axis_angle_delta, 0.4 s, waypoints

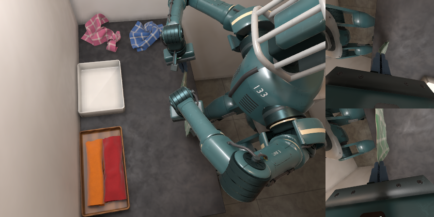R 284 -177 200, -31 7 -95, 95 -6 -32, 3. L 300 48 198, -31 -2 -95, 95 -8 -30, 3. Camera 511 372 1063, -12 -40 -91, -99 15 6

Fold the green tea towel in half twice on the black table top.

right position: -2.1 0.0 0.1; rotation: 0.04 0.98 0.21 2.9; gripper: 0.0
left position: -2.4 0.0 0.4; rotation: 0.31 0.88 0.37 2.5; gripper: 0.0
